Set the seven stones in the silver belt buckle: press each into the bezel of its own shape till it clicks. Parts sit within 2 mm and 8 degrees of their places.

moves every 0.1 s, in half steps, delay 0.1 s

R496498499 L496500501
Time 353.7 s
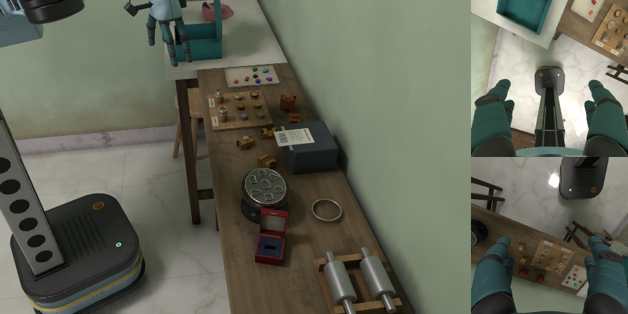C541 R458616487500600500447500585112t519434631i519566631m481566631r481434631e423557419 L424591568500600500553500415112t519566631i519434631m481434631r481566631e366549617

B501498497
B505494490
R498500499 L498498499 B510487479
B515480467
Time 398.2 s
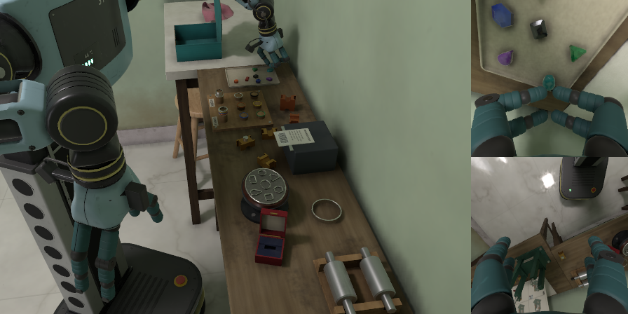C541 R460616338500600500533500595112t519434631i519566631m481566631r481434631e385557321 L531676579521597512450500587010t519513609i519487608m481488608r481512608e458578563

hold
hold
hold
hold
hold
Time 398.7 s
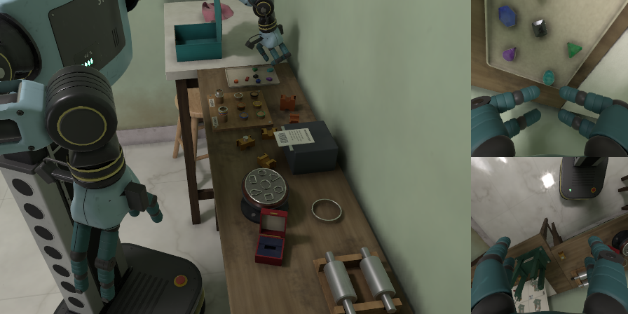C541 R460616338500600500533500595112t519434631i519566631m481566631r481434631e385557321 L531674579521597512450500586023t519519609i519481609m481480609r481520609e456578564

L499498497500504500500
L499498496500506500500
L499500496500508500500
L499500497500508500500
hold
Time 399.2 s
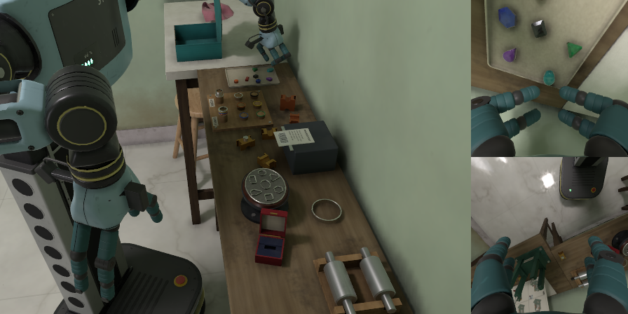C541 R460616338500600500533500595112t519434631i519566631m481566631r481434631e385557321 L531674579521597511452500588023t519519609i519480609m481480609r481520609e456578564

hold
hold
hold
hold
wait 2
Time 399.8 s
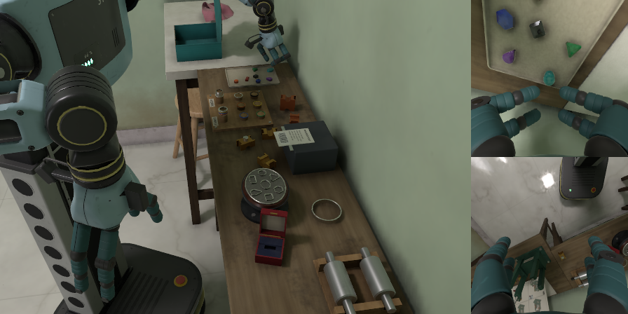C541 R460616338500600500533500595112t519434631i519566631m481566631r481434631e385557321 L531674579522597511454500589023t519519609i519480609m481480609r481520609e456578564

L499510497500502500500
L501522498
L500530500
L500528500
L497520501
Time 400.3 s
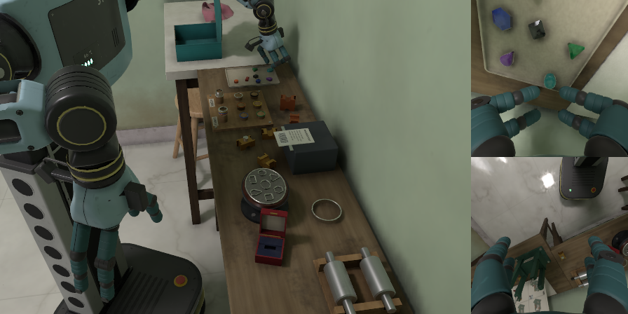C541 R459616338500600500533500595112t519434631i519566631m481566631r481434631e385557321 L532677579522597511455500589023t519519609i519480609m481480609r481520609e458578563

hold
hold
Lt500495500i500505500m500505500r500495500
hold
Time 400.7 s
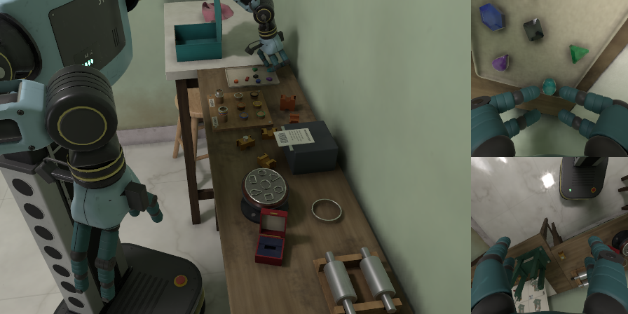C541 R460616338500600500533500595112t519434631i519566631m481566631r481434631e385557321 L531679579522597511455500589023t519519609i519480609m481480609r481520609e460579563

Lt500495500i500505500m500505500r500495500
Lt500495500i500505500m500505500r500495500
Lt500495500i500505500m500505500r500495500
Lt500495500i500505500m500505500r500495500
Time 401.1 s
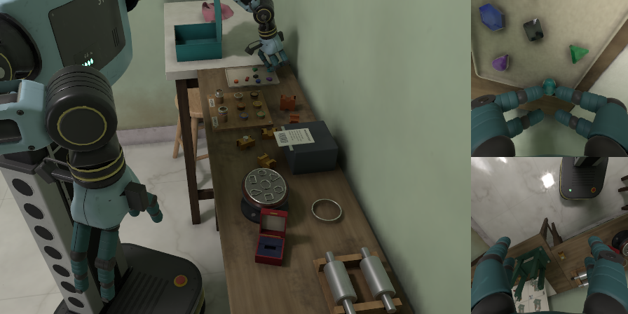C541 R460616338500600500533500595112t519434631i519566631m481566631r481434631e385557321 L531679579522597511455500589012t519514609i519486609m481486609r481515609e460579563

Lt500495500i500505500m500505500r500495500
Lt500500499i500500499m500505500r500495500
Lt500500499i500500499m500505500r500495500
Lm500505500r500495500
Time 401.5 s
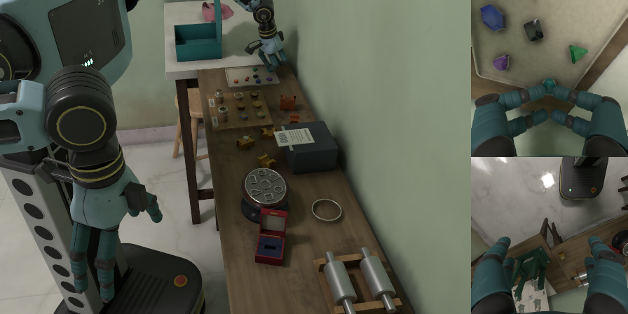C541 R459616338500600500533500595112t519434631i519566631m481566631r481434631e385557321 L531679579522597511455500589007t519511610i519488610m481491609r481509609e460579563

Lt500497498i500505497m500502498r500498498
Lt500496498i500506497m500502497r500498497
hold
hold
L500488500
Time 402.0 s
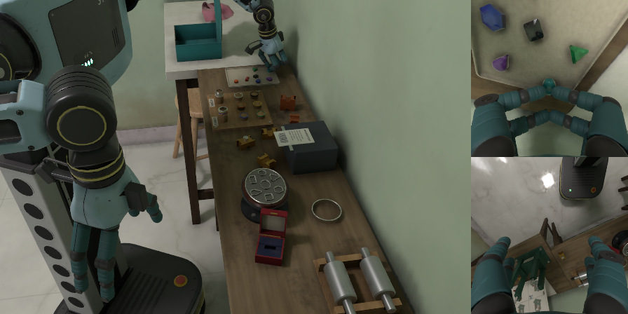C541 R459616338500600500533500595112t519434631i519566631m481566631r481434631e385557321 L531679579522597511455500589006t519510609i519488610m481494608r481507608e460579563

L501474498500502500500
L499450489500508500500
L498428474500518500500t500498499i500503498m500503498r500497498
L494402448500532500500i500503499m500504498r500496498
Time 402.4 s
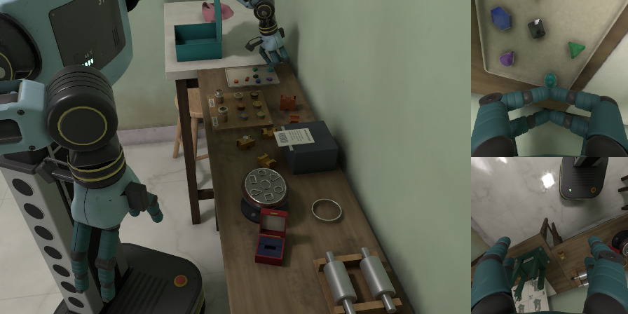C541 R460616338500600500533500595112t519434631i519566631m481566631r481434631e385557321 L532675578522597510457500590000t519507607i519493607m481494608r481507608e458578563

L493388418500544500500t500498499i500503498m500504497r500496497
L492402384501554498500t500497499i500504498m500505497r500495497e445494507
L491428354500558500500r500494497e465496505
L487460332500560500500t500498500i500503499m500504498r500496498e491500501
